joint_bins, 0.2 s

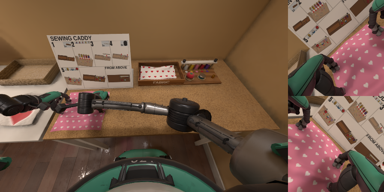R joints 56 -11 -82 81 12 -86 74, 400 223 815, 1 0 -100, 98 21 1, 46, tips 15 8 124, 23 69 126, 6 70 125, -10 40 66, -22 39 60. L joints 48 100 -75 115 62 -21 27, 405 428 815, 1 0 -100, -99 13 -1, 48, tips 15 -5 124, 23 -69 125, 6 -69 125, -10 -40 66, -22 -39 59. Torso joints 253. Base. Camera 125 -4 1294, 57 -2 -82, -4 -100 0

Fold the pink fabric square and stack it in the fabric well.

128 128 129 127 128 129 127 102 128 128 128 127 127 128 128 126 128 128 128 128 128 128 128 128 126 129 126 129 127 126 113 128 128 128 128 130 128 128 130 128 128 128 128 128 128 128 128 128 128 128
